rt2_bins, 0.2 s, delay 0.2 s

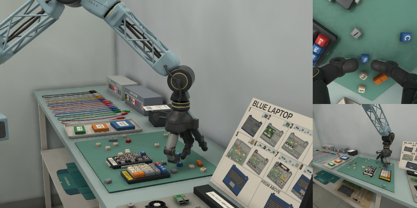R 638 -467 28, -1 0 -100, 92 39 -1, 21, tips 0 -24 158, 30 125 157, 0 21 160, -30 124 157. Camera -206 -1581 561, 54 81 -24, 83 -56 -1

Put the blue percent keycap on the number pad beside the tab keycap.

0 128 128 122 128 128 128 235 128 132 128 128 128 128 128 125 128 128 128 128
